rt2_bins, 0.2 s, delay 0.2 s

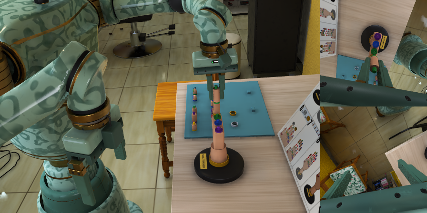R 440 -363 1045, 0 0 -100, 0 100 0, 110. L 550 43 993, 3 -1 -100, -95 -30 -2, 17. Base. Camera 741 -744 1463, -36 77 -52, 93 36 -11

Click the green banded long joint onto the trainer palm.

0 128 128 128 128 128 128 0 128 128 117 128 128 128 255 128 128 128
